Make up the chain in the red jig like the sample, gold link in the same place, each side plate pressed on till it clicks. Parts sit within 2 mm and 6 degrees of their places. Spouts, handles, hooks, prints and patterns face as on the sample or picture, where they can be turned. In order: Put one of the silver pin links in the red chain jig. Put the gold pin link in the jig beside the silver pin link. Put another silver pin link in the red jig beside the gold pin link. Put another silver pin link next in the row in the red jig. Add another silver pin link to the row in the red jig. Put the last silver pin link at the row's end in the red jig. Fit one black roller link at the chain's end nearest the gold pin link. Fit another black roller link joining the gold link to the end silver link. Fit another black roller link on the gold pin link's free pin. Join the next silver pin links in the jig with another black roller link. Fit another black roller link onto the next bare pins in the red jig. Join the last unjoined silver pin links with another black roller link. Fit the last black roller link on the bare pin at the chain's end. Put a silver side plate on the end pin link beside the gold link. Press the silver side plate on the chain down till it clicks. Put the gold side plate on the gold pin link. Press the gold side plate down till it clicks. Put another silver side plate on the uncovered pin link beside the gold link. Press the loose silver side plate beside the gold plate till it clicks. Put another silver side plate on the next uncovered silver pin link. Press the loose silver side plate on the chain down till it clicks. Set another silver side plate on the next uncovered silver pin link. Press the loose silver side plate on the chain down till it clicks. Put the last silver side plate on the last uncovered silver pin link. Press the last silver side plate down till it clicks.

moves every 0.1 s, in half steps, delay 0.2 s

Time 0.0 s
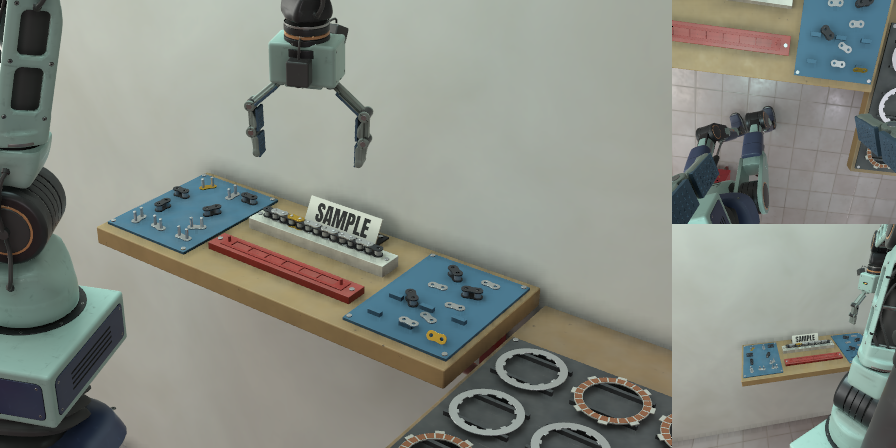C528 R487668620500600500597500474138e410580582

hold
B501497500
B504490500
B507482500
B509476500
B510473500
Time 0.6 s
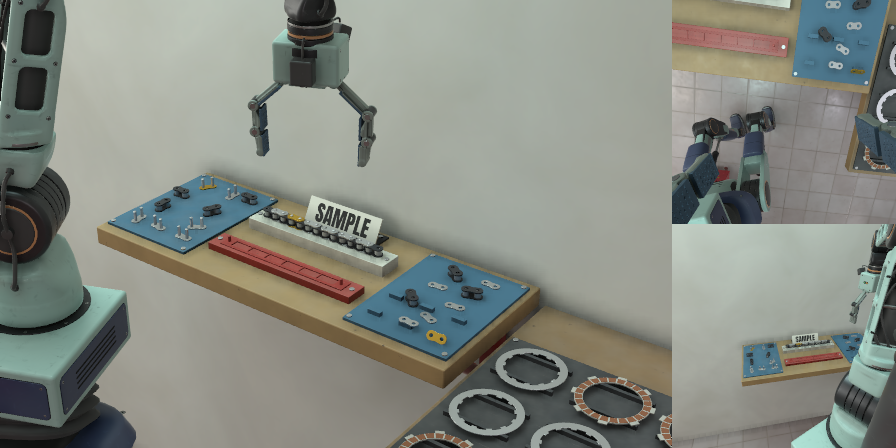C528 R490668620500600500597500474138e412580582

B509476500
B507482500
B504491500
hold
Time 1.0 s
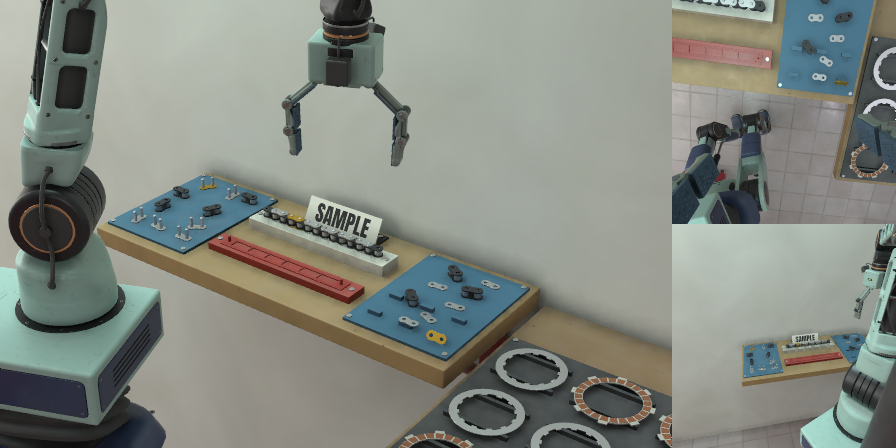C528 R502668621500600500597500474138e423580583

hold
hold
hold
R493500508500498500460
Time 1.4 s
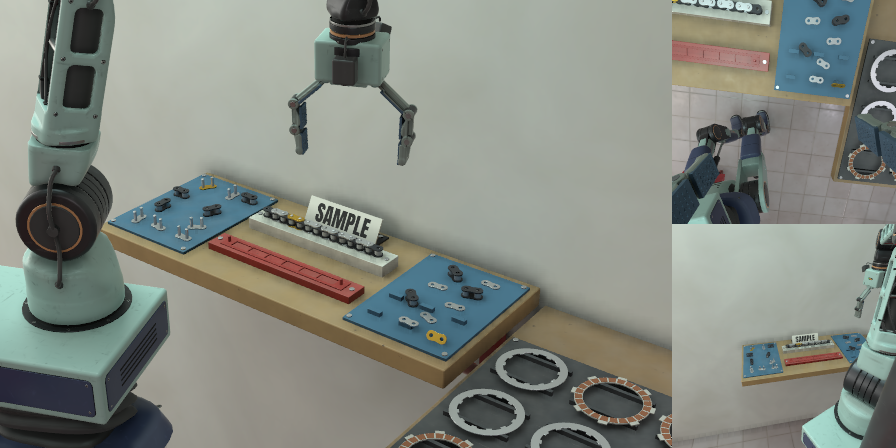C528 R503668622500600500597500474138e426580584

R482500516500494500460
R468500533500490500460
R453500547500486500460
R439504561500480500460
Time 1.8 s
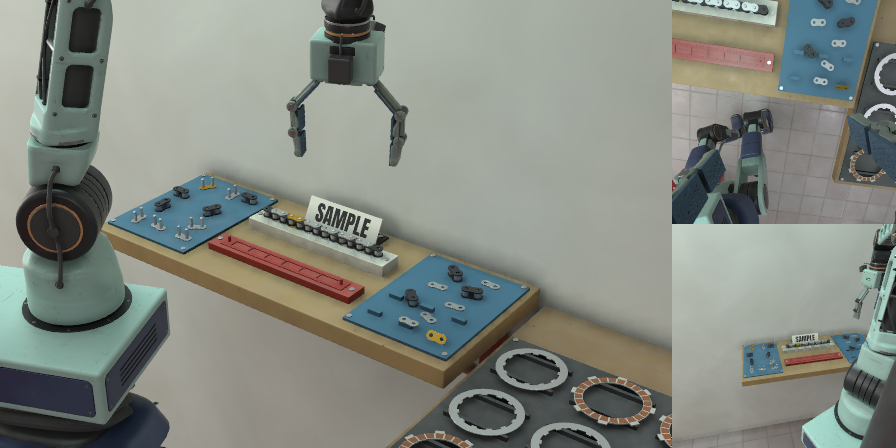C528 R500668624500600500597500477122e425580584

R431510570500476500460
R424522575500470500460
R424536575501466502460
R426550574501462502463
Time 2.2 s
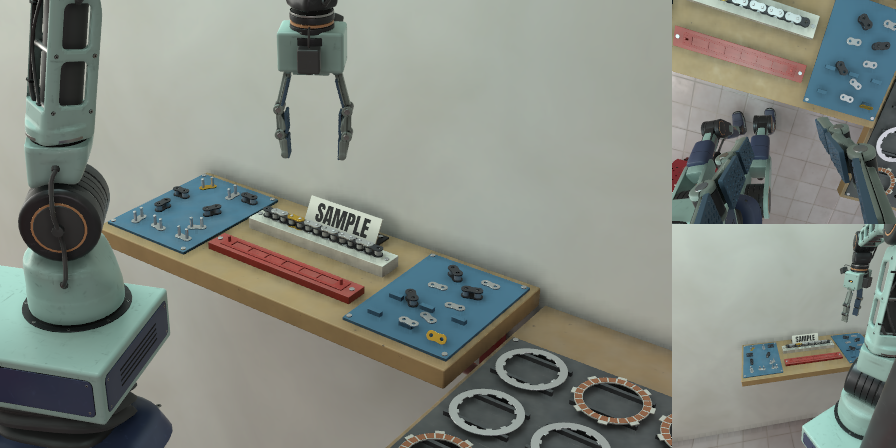C528 R484671639500600499600500496057e418579586

R426562574501456502500
R424570575501454502500
R429572574501456502500
R428572573501456502500
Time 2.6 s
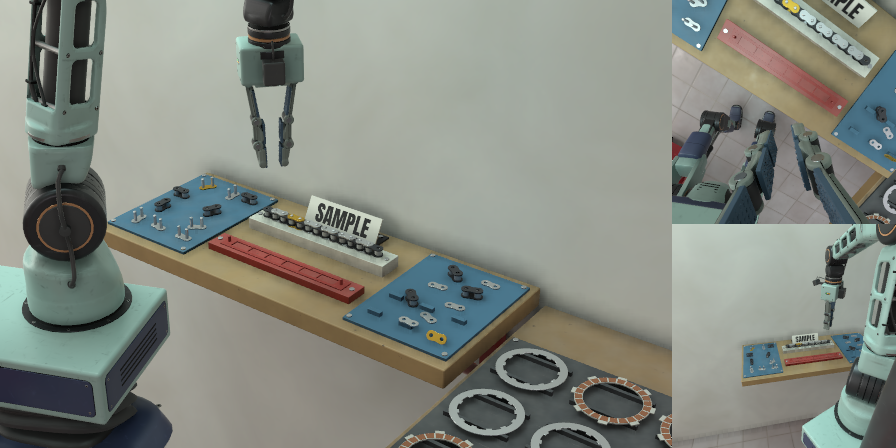C528 R470682653500600499597500524020e420580588

R426574574503456500500e558518538
R424576575503458500500
R426574577503460500500
R427572576500466500500
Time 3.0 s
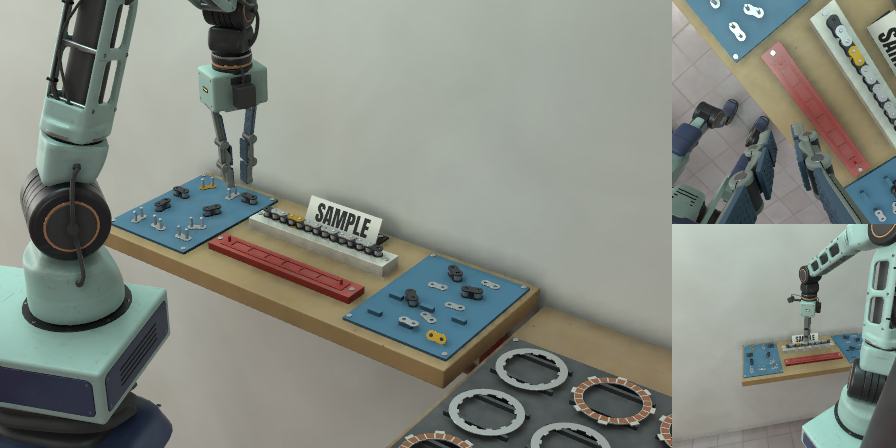C528 R452700671500600499582501557020e434584599

R428572573500470500500
R431572568503476500500
R438568560503480500500
R453556547503486500500
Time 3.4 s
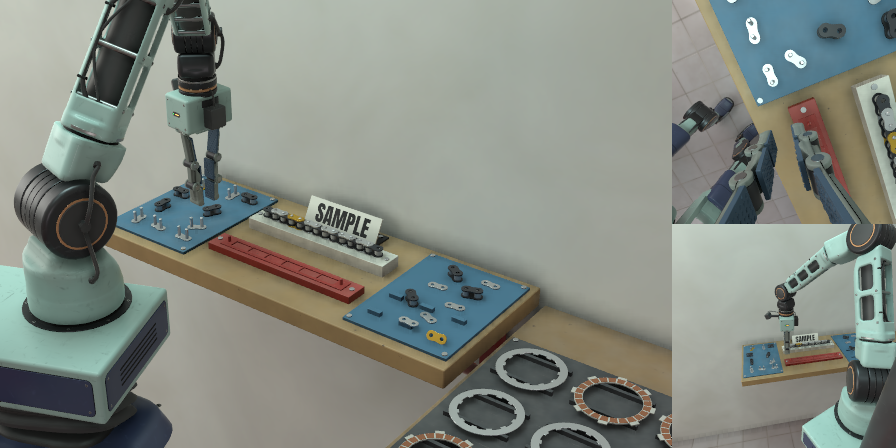C528 R438714685500600498568501573020e441591612

R469544532503490500500
R485528517
R497516505
R501506502
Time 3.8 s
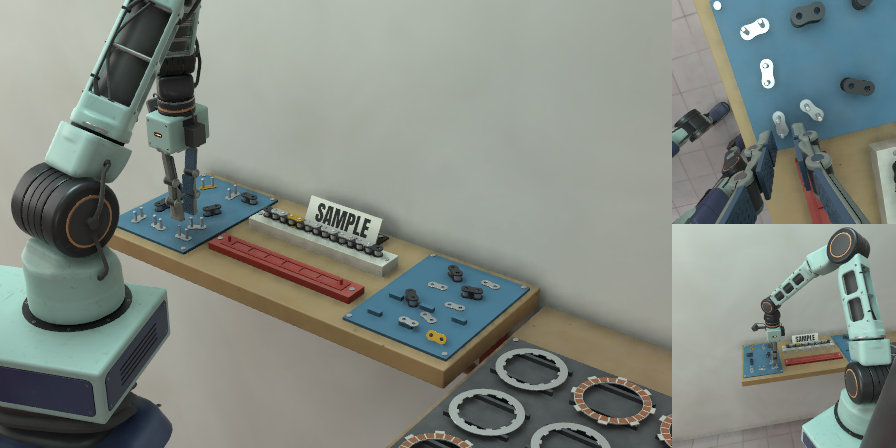C528 R428725694500600499560501580020e443599627

R500502500500500500500
hold
hold
R500504497500500500492
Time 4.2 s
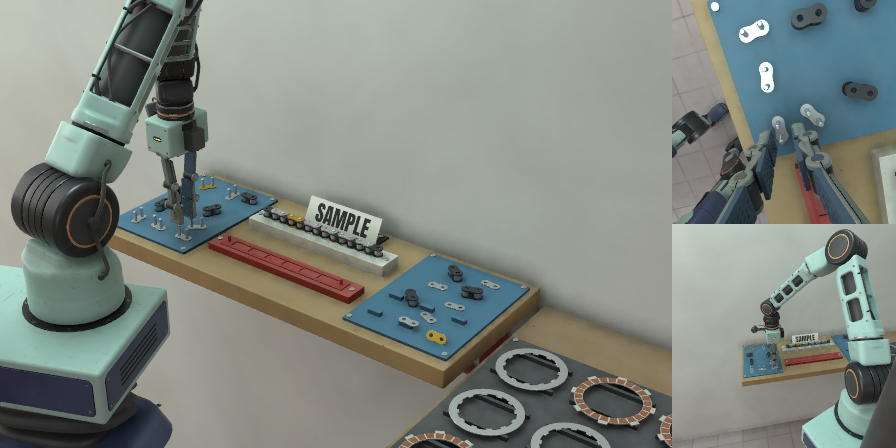C528 R428726694500600500560500580020e443601629

R498508494
R497514492
R498520494
R500528497
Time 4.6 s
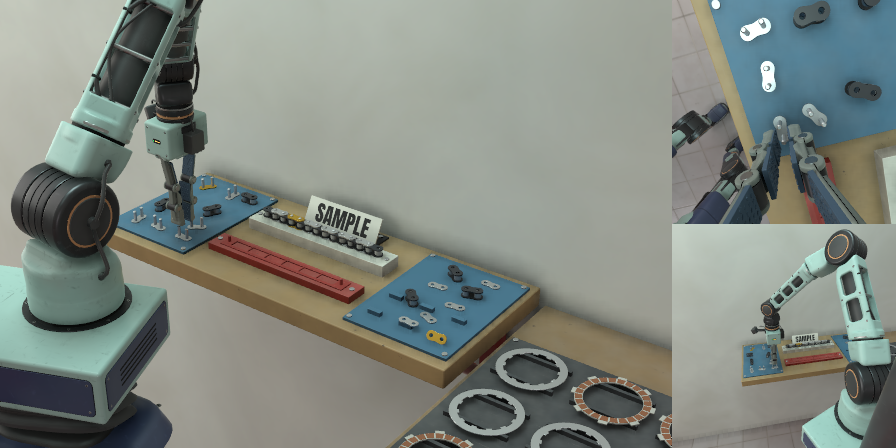C528 R428728694500600500560500580012e443601629

R500532500
R500524500
R500516500
hold
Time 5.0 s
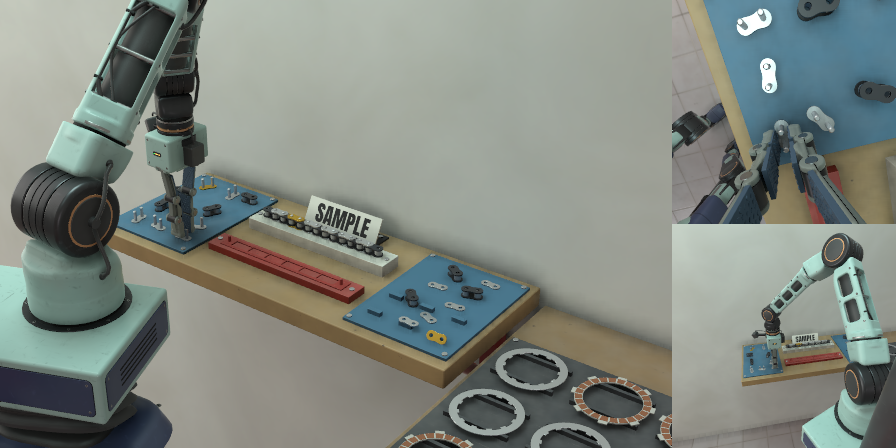C528 R428734693500600499560501580012e444603631

hold
R500502500500500500494
hold
hold
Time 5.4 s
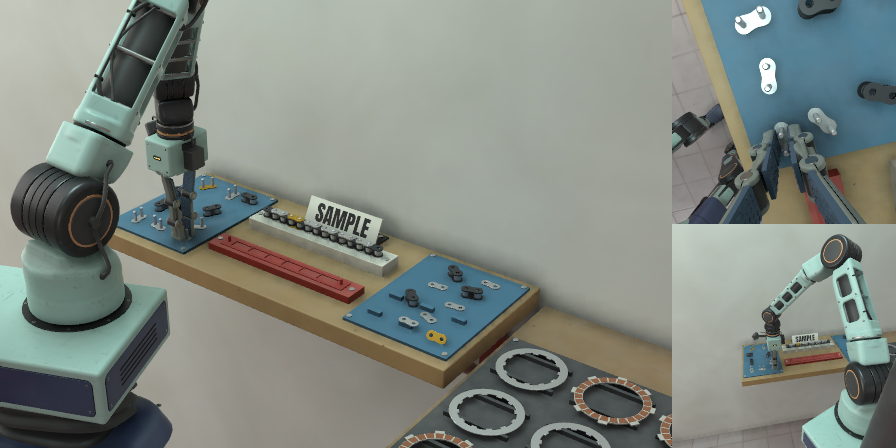C528 R428735693500600500560500580012e444604632

hold
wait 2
R501490502
R504478499
R521462491e511482468
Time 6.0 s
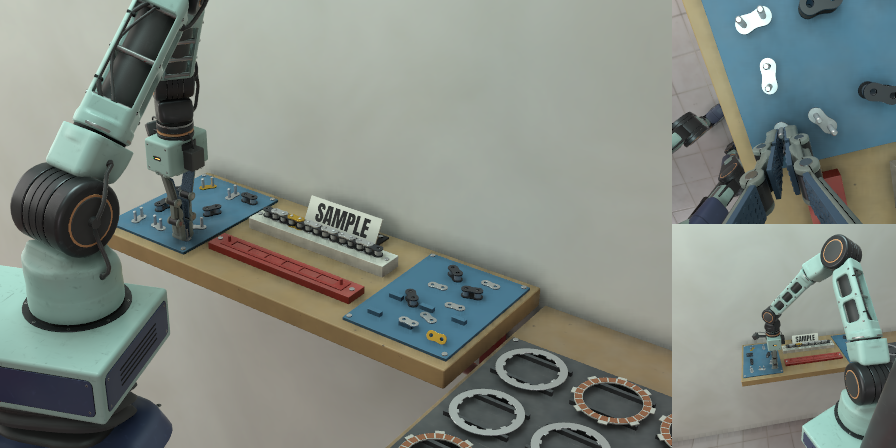C528 R427735693500600500560501580005e444604632

R541452480
R569458468
R589474458
R592490455
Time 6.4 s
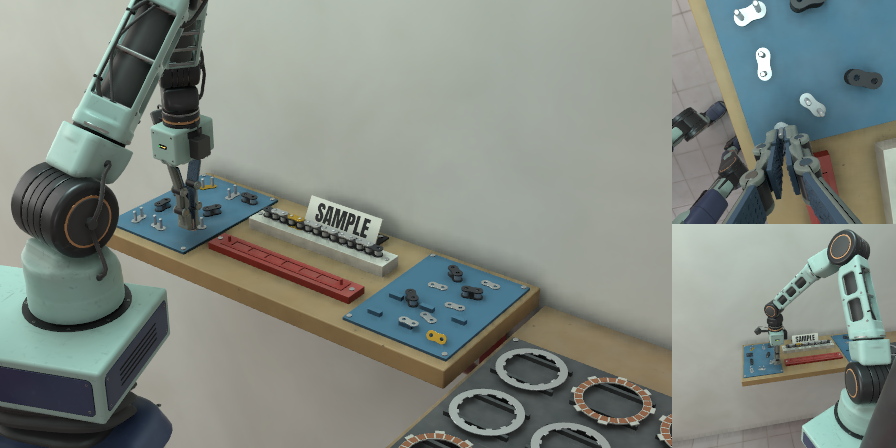C528 R432727691500600500560500580005e446600626

R581502461
R556518474
R532530485
R512530496
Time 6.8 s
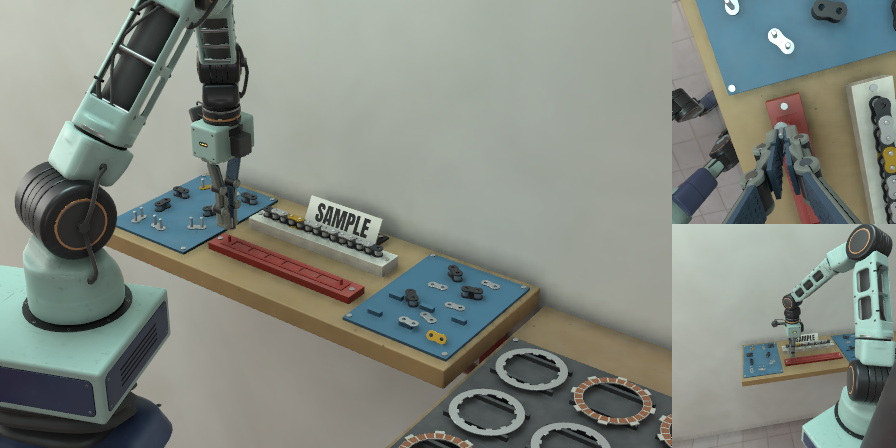C528 R451724683499600500560500580005e451597616

R502520499
R499510498
R500504500
hold
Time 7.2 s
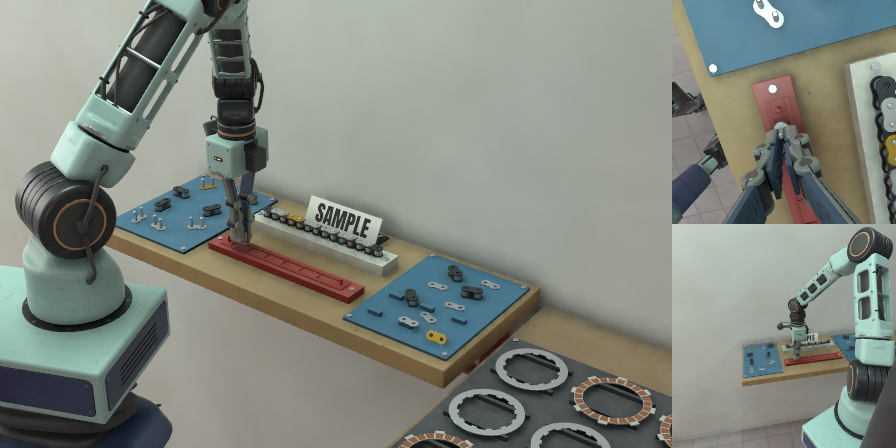C528 R455730681499600500560501580005e454600617

hold
R500504503501500494500
R501508504504500489500
R500510503503500490500
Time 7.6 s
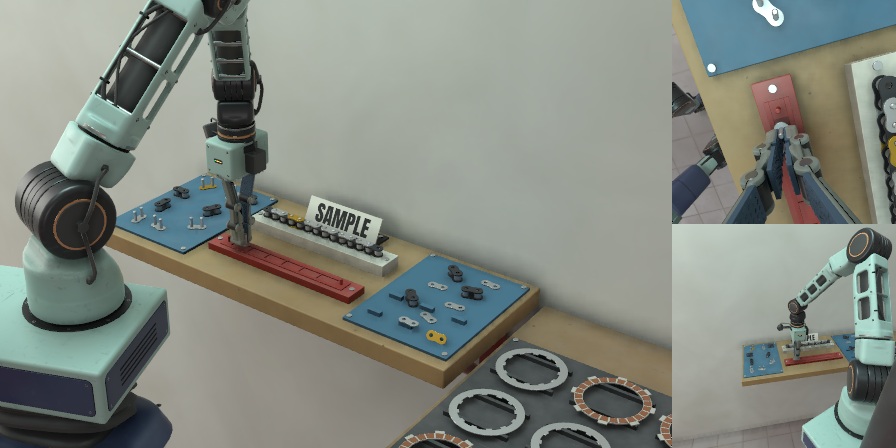C528 R455730681500600500560501580005e454600617

R500508500502500493500
R497506500
R493502501
R496504501498500507500
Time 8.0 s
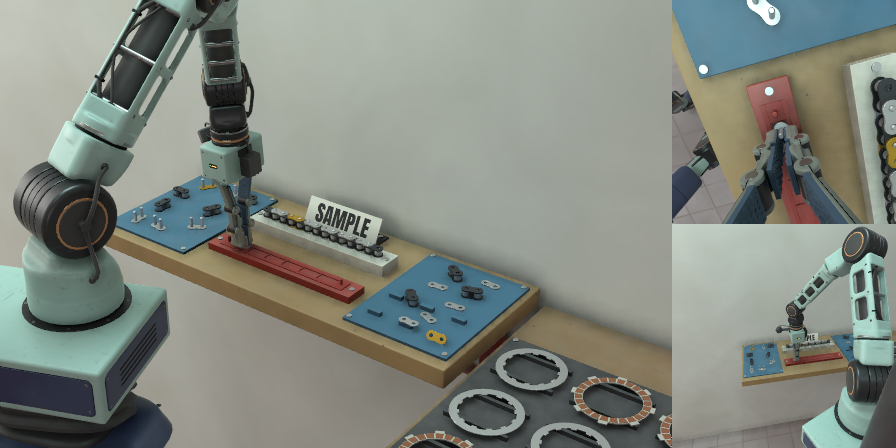C528 R455732681506600501560495580005e451599619

R501504502496500514500
R501502502497500512500
R501500502
hold
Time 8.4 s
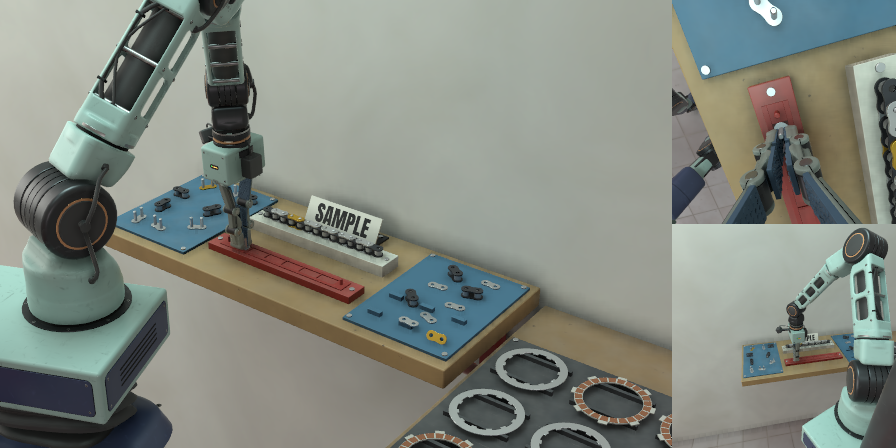C528 R455733681502600500560499580005e453601619

hold
R500500500500500500520
hold
hold
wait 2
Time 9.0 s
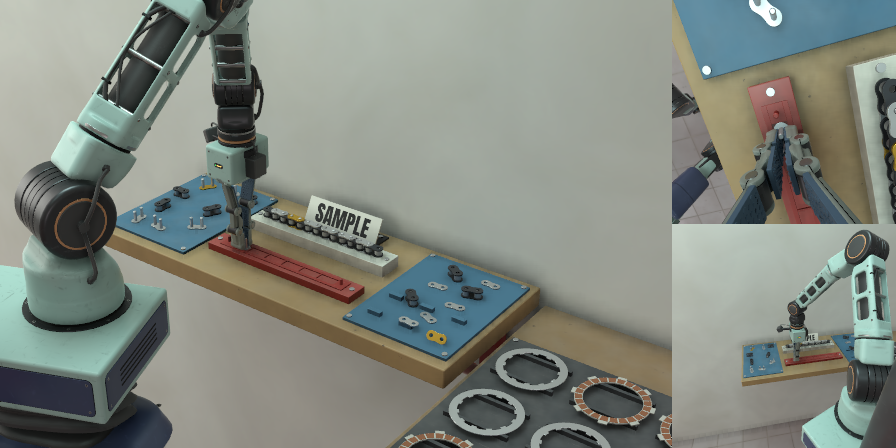C528 R455733681500600500560500580005e455601619

hold
R500502500
hold
hold
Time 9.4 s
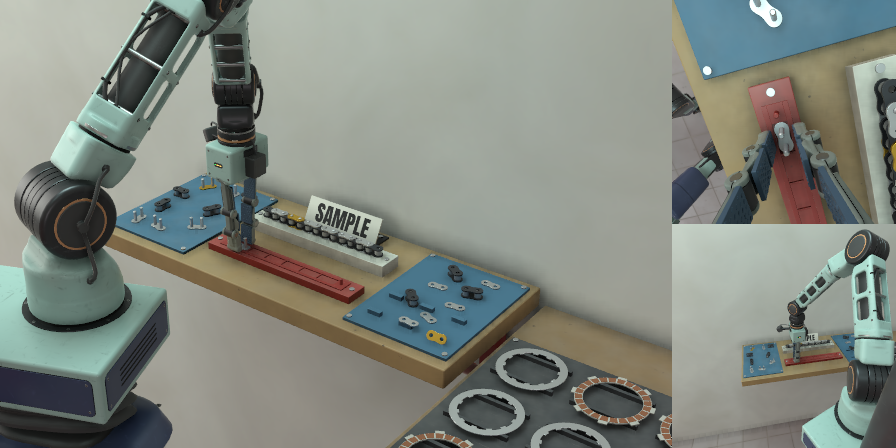C528 R455732681500600500560500580025e455601619

hold
R500494500500500500492
R500482500
R500466500500502500496
R498458504500506500500
R494468515500522500500
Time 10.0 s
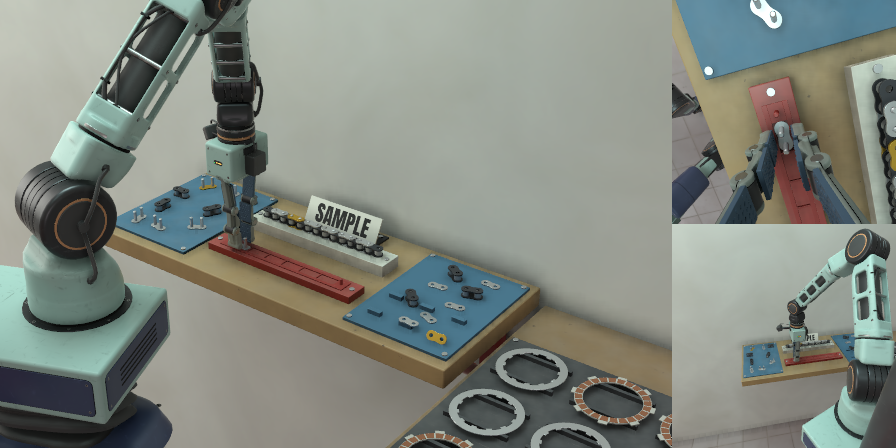C528 R455730681500600500560500580018e453599617

R493484526500540500500e490500513
R488494543500558500500e488510530
R484498556500570500500
R474500574500576500500
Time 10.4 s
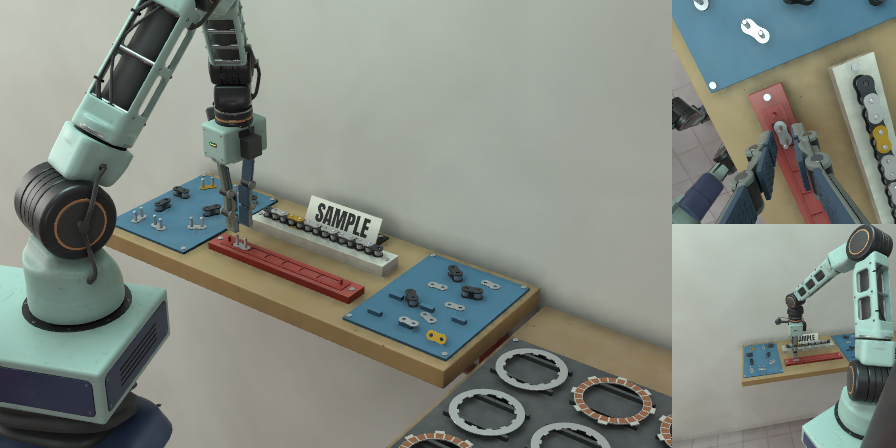C528 R454724684500600500572500569020e451598617

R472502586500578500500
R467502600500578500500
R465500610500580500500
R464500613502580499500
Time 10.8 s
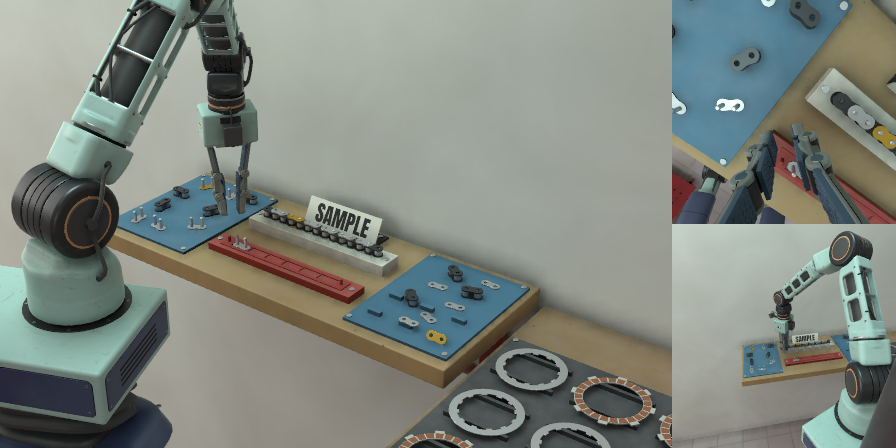C528 R448724702499600499599501513020e444605633

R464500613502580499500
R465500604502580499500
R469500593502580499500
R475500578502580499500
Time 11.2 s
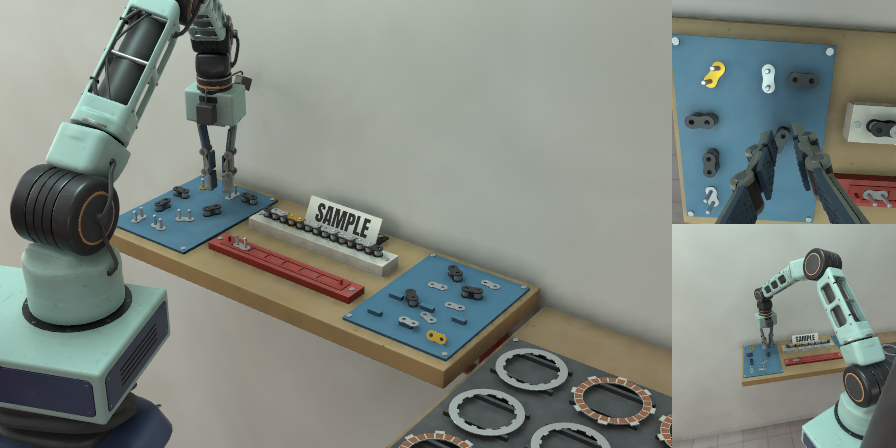C528 R441724723499600499592500462020e437614646

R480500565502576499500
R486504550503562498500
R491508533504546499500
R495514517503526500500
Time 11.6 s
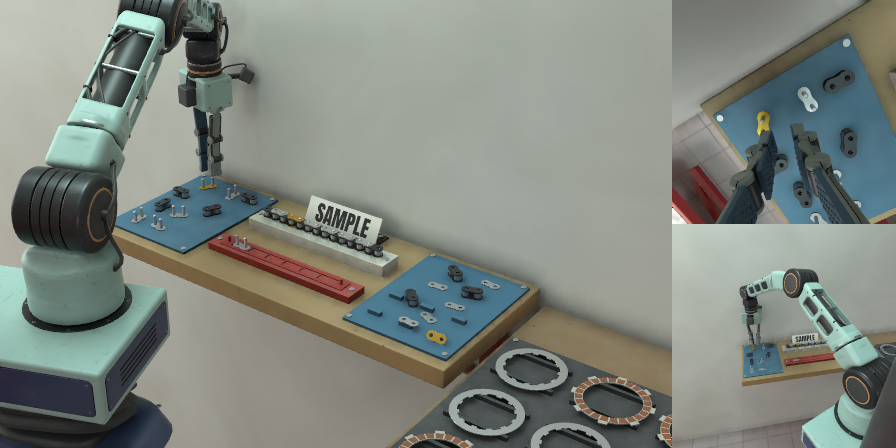C528 R435724740499600498555499417020e428627658

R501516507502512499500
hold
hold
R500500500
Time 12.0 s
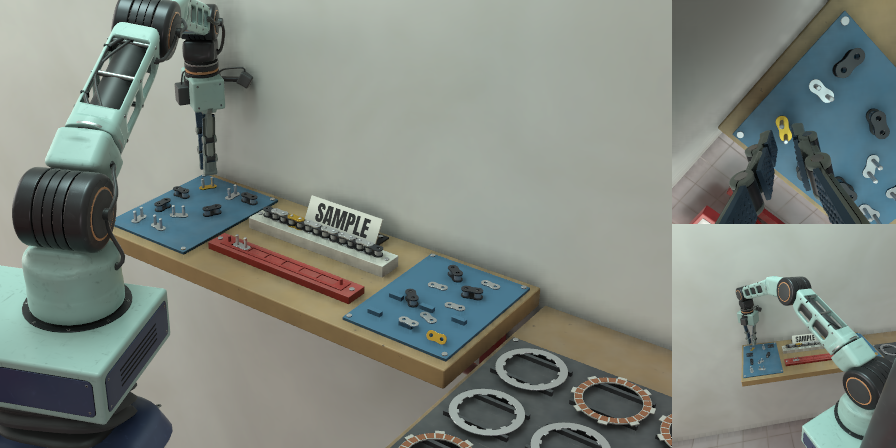C528 R433727745500600500534500406020e425632661

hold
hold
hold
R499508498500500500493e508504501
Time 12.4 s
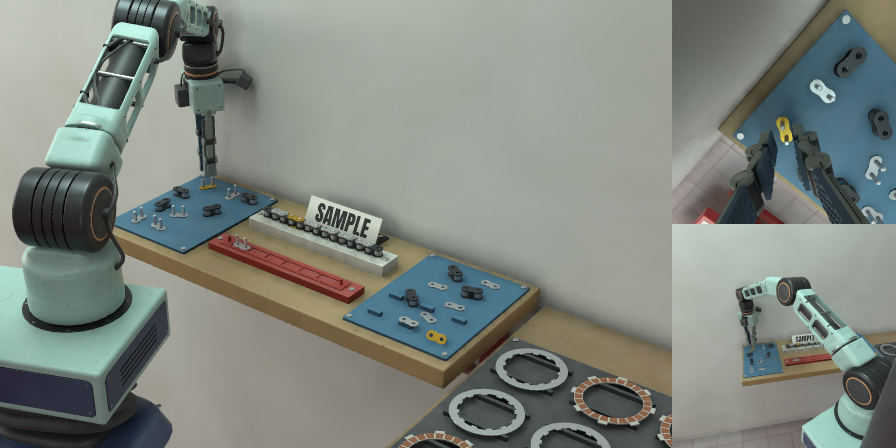C528 R433727745500600500535500406020e425632661

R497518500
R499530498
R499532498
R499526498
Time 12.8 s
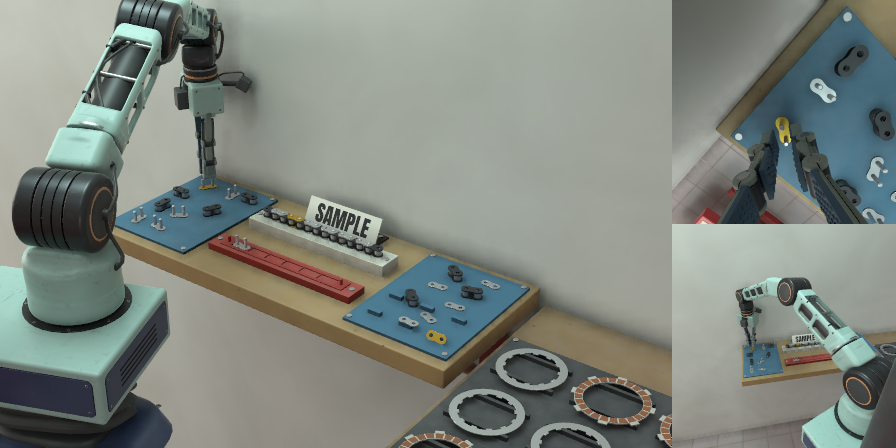C528 R433729745500600500535500406012e426633662

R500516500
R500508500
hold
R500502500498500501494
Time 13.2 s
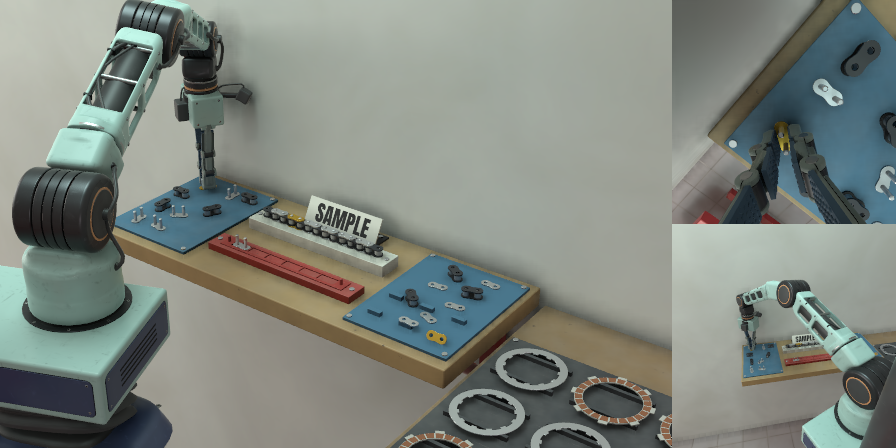C528 R433735745500600500535500406013e426635662

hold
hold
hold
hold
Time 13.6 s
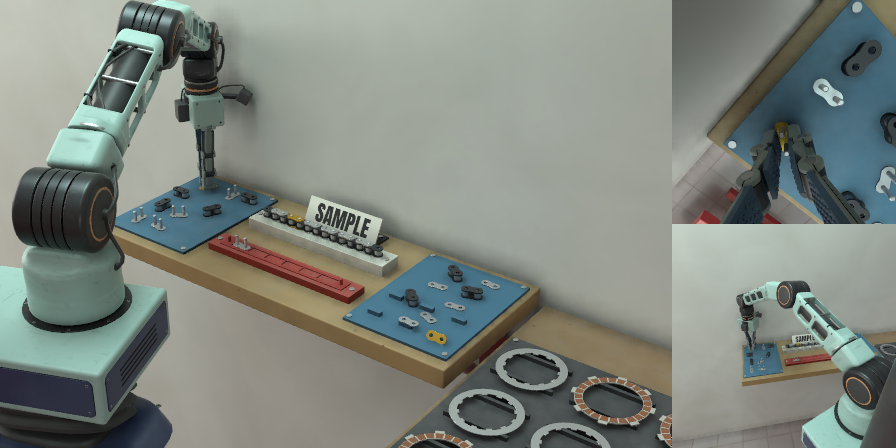C528 R433735745499600499535499406006e427636663

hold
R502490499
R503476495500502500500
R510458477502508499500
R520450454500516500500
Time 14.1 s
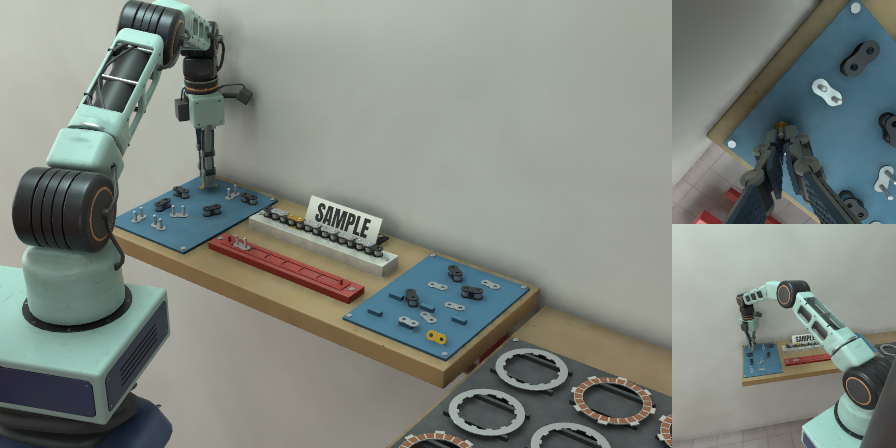C528 R433734744499600499534499406005e427635662

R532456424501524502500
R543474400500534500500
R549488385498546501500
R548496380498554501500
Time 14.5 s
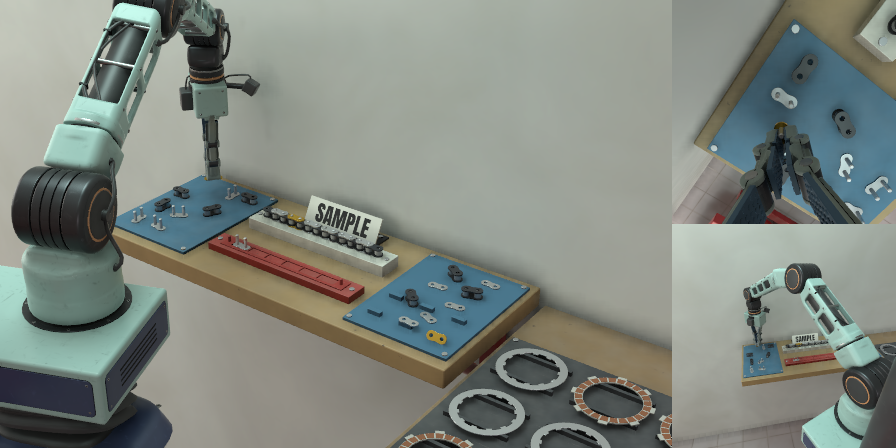C528 R438725732500600501521501402005e429621654

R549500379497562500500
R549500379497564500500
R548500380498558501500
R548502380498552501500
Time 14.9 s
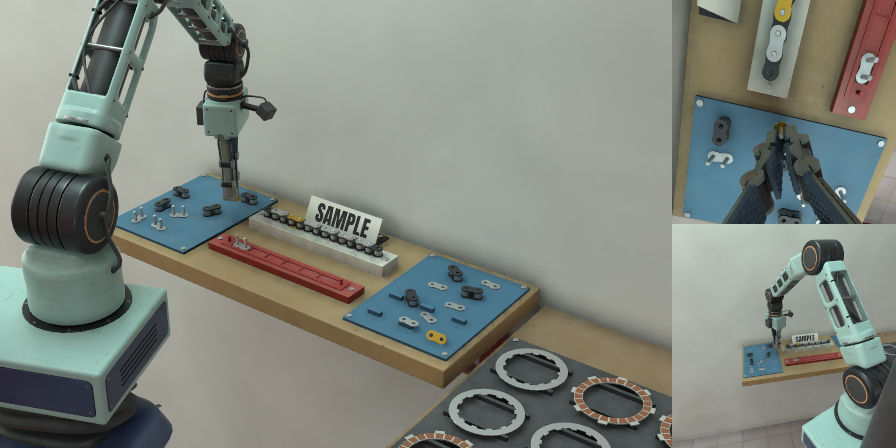C528 R449724707500600501479501402005e430604639

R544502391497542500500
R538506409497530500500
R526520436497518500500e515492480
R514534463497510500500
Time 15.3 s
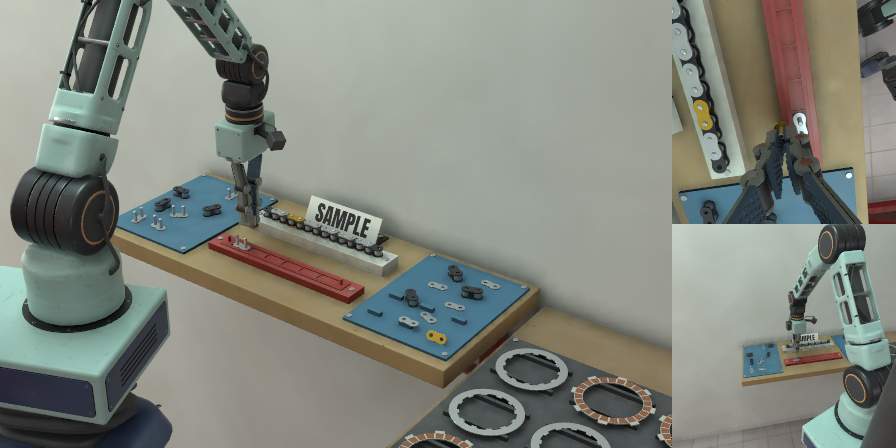C528 R460724680500600501444500417005e430593625

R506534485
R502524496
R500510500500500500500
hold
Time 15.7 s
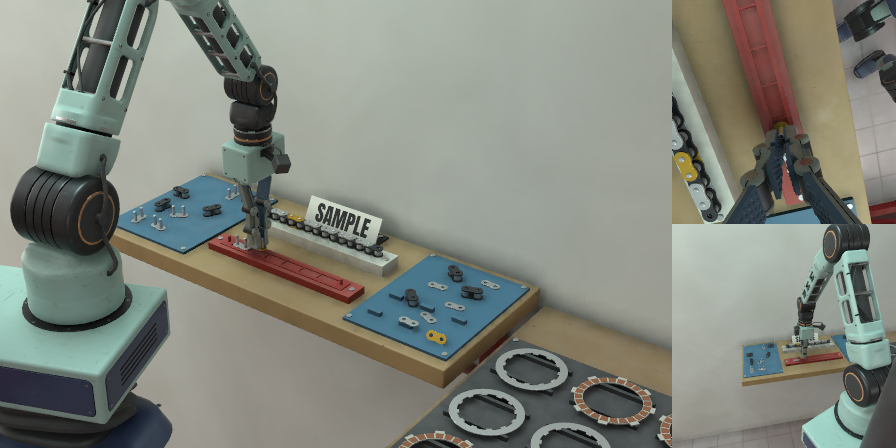C528 R462730675500600500440500420005e433594625

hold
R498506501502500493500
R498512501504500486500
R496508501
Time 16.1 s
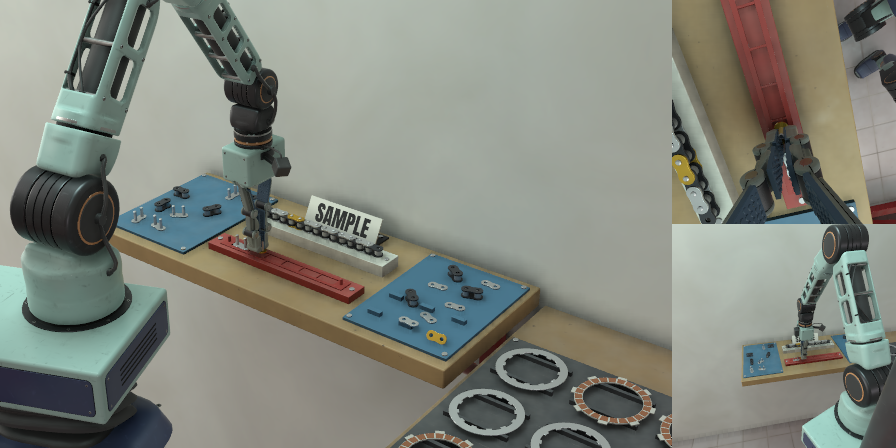C528 R462731675500600500440500420005e434595626

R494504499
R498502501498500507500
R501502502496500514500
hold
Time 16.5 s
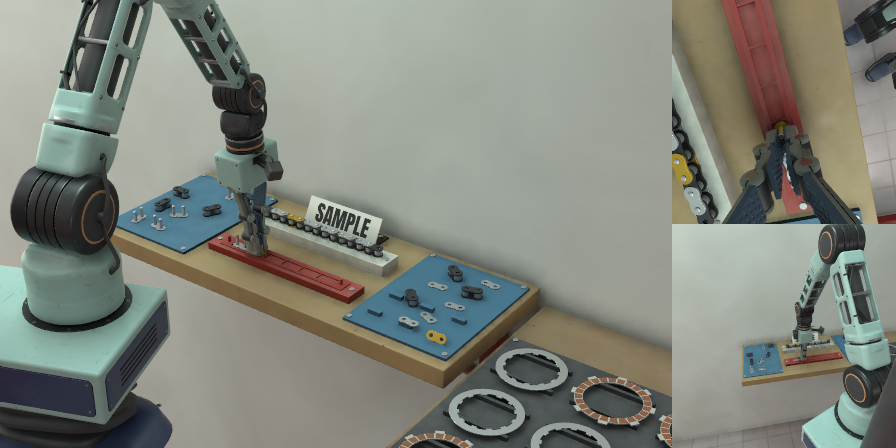C528 R462733675505600502440505420005e430594627

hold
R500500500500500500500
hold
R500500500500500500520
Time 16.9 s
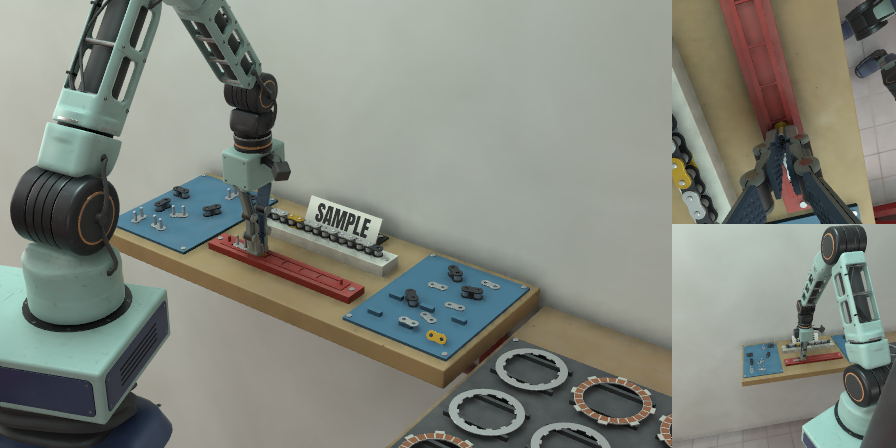C528 R462733676500600500440500420005e434596627

hold
hold
R499502498
hold
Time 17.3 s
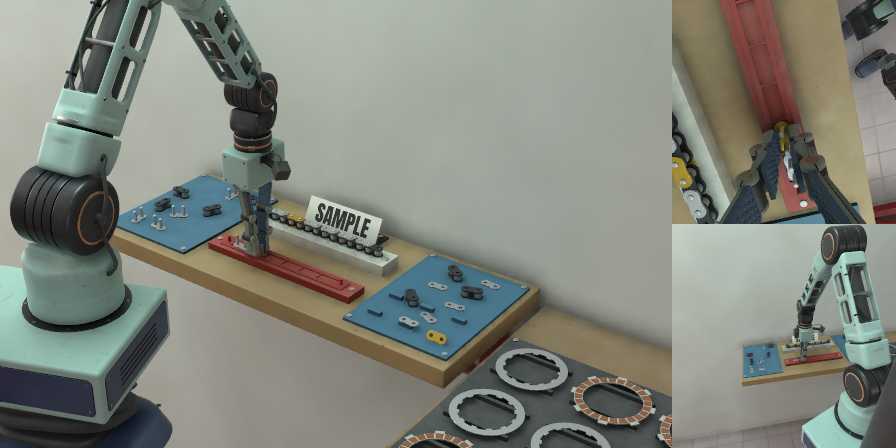C528 R462733676500600500440500420024e434596627

hold
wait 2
R500494500500500500492
R500482500
R498466501500498500497
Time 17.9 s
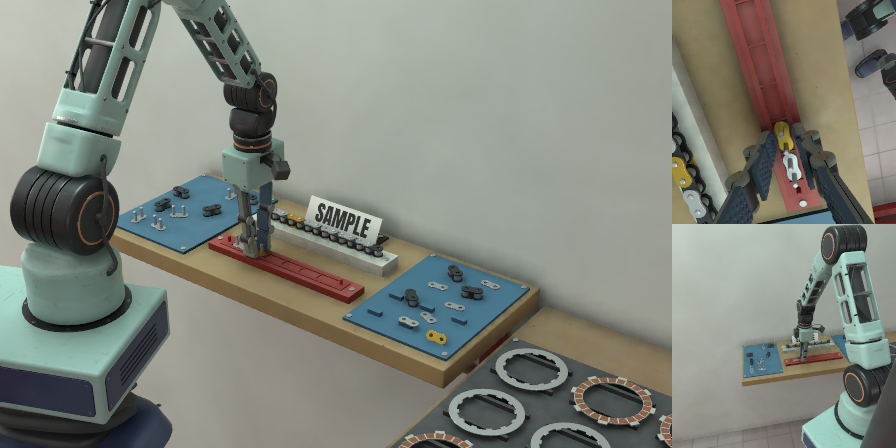C528 R462733676500600500440500420025e434596627

R494458505500496500500
R479468522500488500500
R460484540498476501500
R437494563498462501500
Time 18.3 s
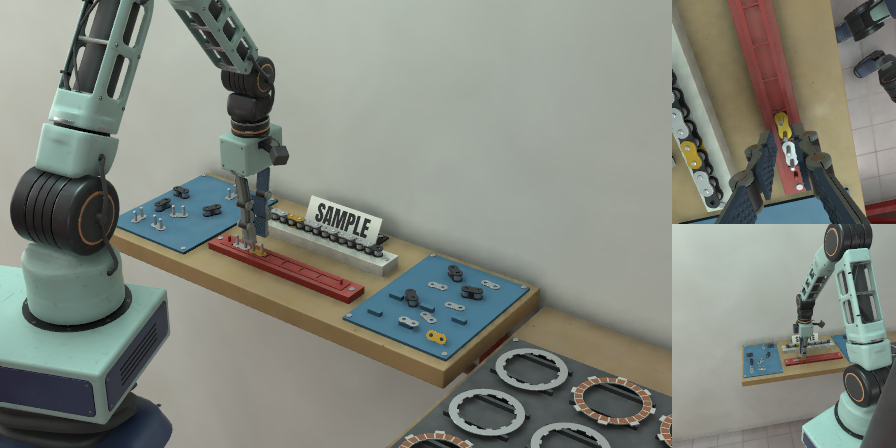C528 R461725676500600500441500419020e432593623

R422498575500452500500
R412500582500446500500
R416502577500448500500
R431506565501458502500
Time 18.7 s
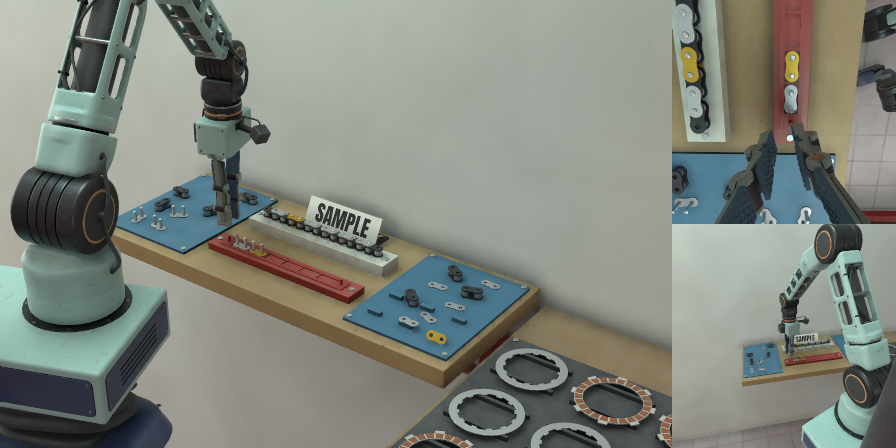C528 R444724692500600499473499404020e427595630

R450510547501472502500
R473514527503484500500
R489516512
R498510501500498500500
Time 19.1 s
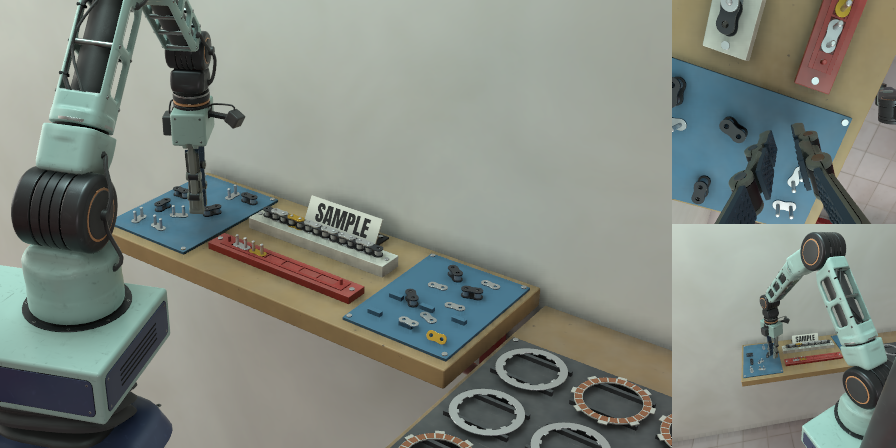C528 R433726702499600499496499400020e424599636

R500504500
R500502500
hold
R502498499
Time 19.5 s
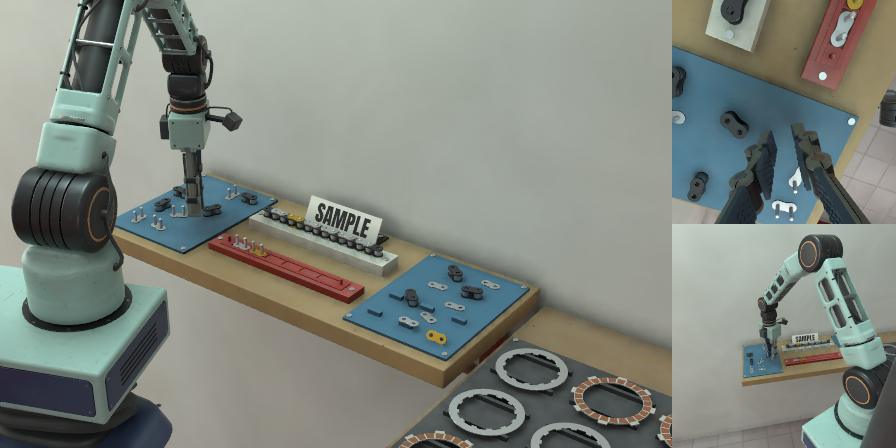C528 R432727703500600499498499400021e424600637

R500490500
R497482505500502500500e504494492
R483484521500504500500
R469490538500506500500
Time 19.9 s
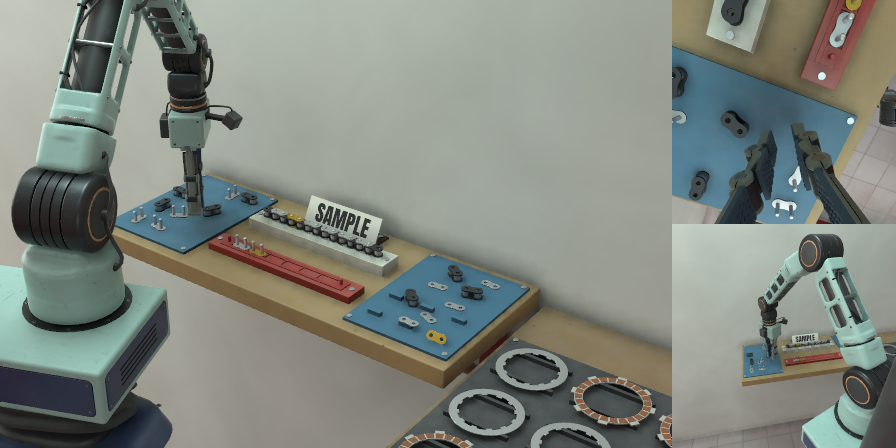C528 R432726703500600499498499400020e424600637

R457500549500508500500
R459508548500508500500
R472516532
R488518514
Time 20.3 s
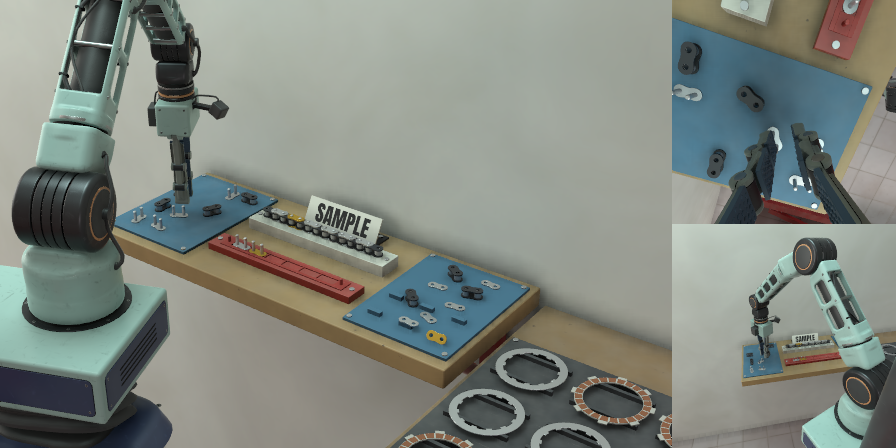C528 R425725711500600499492499400020e422602640

R498512504503502500500
hold
R500500500500500500500
hold
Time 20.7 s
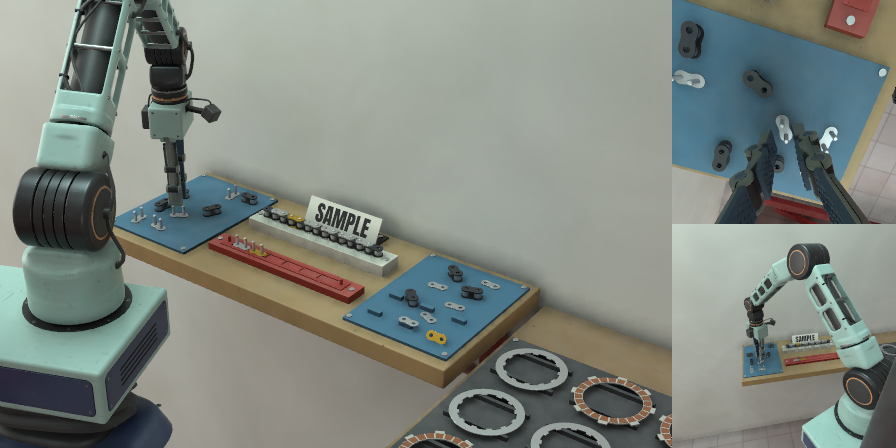C528 R422728714499600500491500400020e420606644

R500500500
R499502498500500500492
R500508500
R500518500
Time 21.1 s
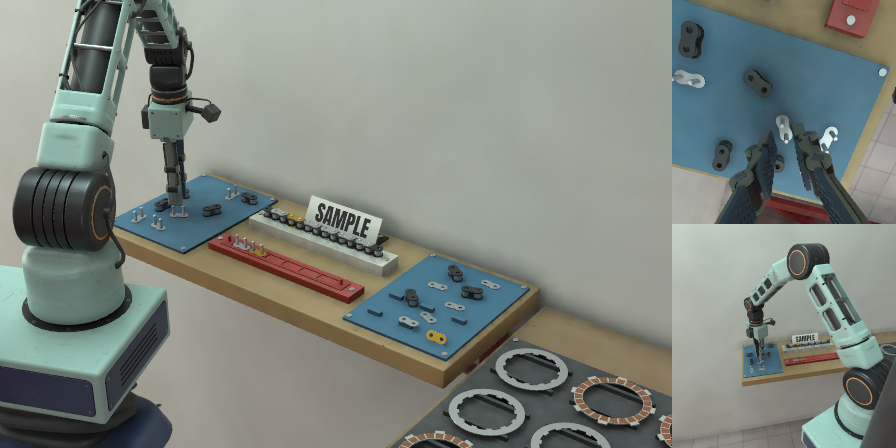C528 R422727715500600500491500400020e420606644

R502528499
R502532499
R500526500
R500516500
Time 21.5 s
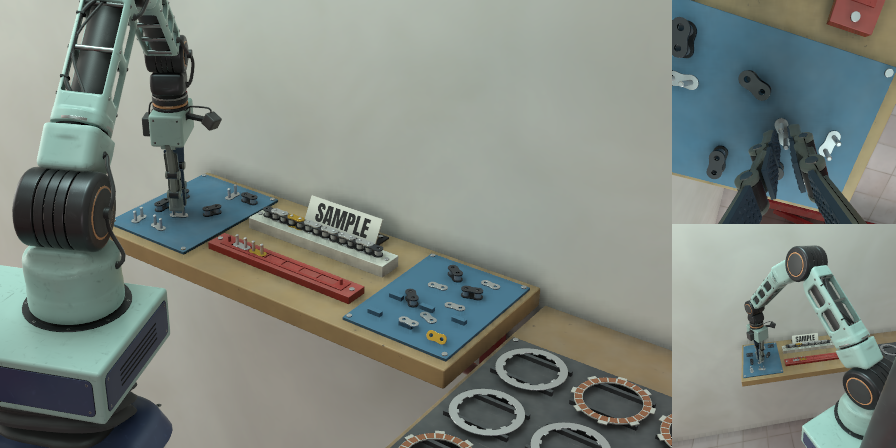C528 R422732714500600499491499400013e420607646

R500508500
hold
R500502500500500500494
hold
hold
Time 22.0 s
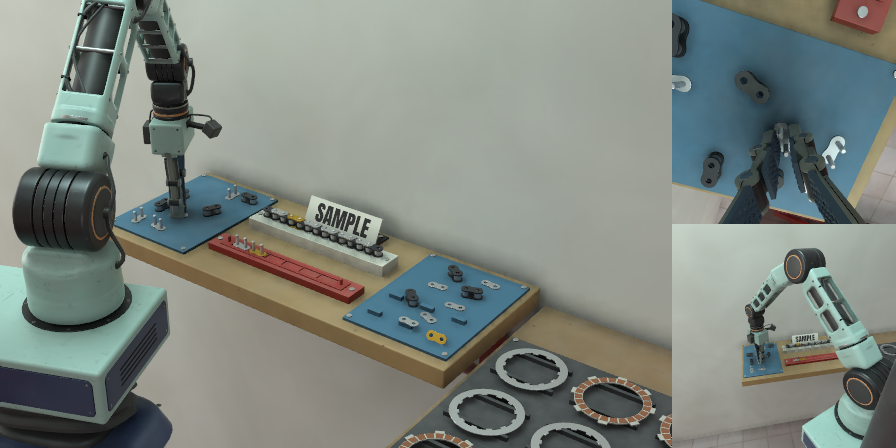C528 R422735714500600500491500400012e420609647

hold
hold
hold
R500492500
R503480498500502500500
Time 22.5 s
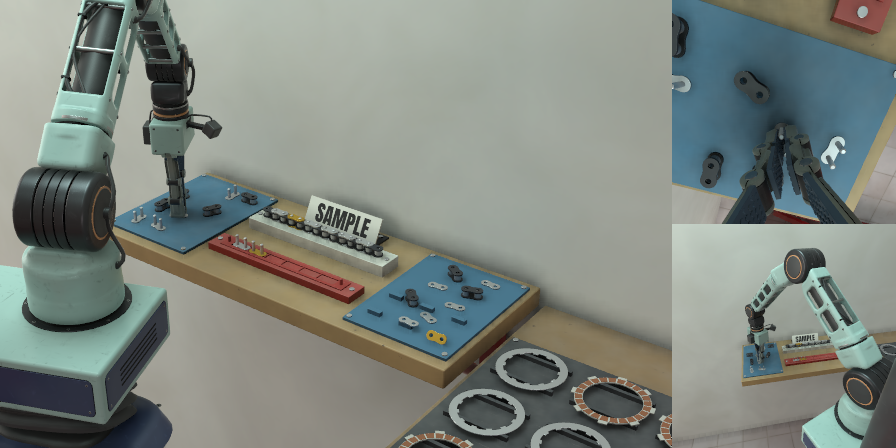C528 R422735714500600500491500400005e420609647

R513462487500504500500
R529452472500508500500
R550456453500514500500
R567472437498520501500
